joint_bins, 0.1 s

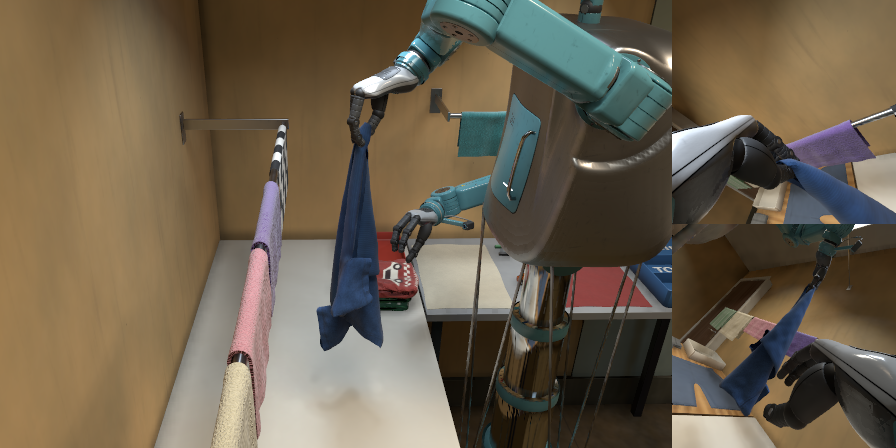R joints -23 9 -3 95 -71 49 75, 305 -90 299, 41 64 -65, 48 45 75, 40, tips 15 20 124, 21 74 125, 4 74 126. L joints 122 15 -109 120 73 -105 132, 421 108 641, 24 17 -96, -79 -54 -30, 0, tips 14 -41 124, 26 -48 125, 4 -51 125. Torso joints 624. Base. Camera 453 1142 986, 1 -89 -45, -100 -1 0

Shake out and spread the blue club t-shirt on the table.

128 130 125 126 137 120 131 106 128 128 128 128 128 128 128 128 128 131 135 128 135 123 136 119 0 128 128 128 128 128 128 128 128 128 128 128 128 128
